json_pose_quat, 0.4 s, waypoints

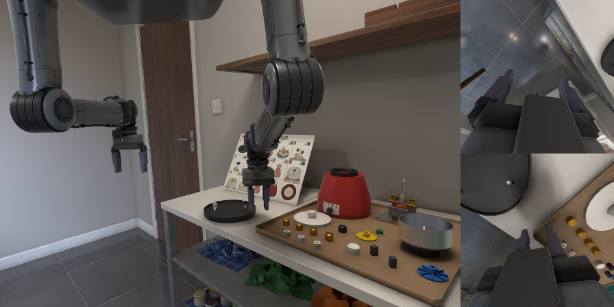R 278 -217 71, 0 0 -100, 15 -99 0, 36. L 381 234 189, 0 0 -100, -15 -99 0, 94. Base. Camera -559 -178 365, 99 5 -14, 5 -100 -5
{"right": {"position": [0.278, -0.217, 0.071], "rotation": [0.001, -0.997, -0.075, 0.000], "gripper": 0.036}, "left": {"position": [0.381, 0.234, 0.189], "rotation": [0.001, 0.997, -0.077, -0.001], "gripper": 0.094}, "base": [0.000, 0.000, 0.000]}

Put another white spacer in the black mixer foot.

{"right": {"position": [0.204, -0.292, 0.050], "rotation": [-0.002, -0.994, 0.113, 0.002]}}
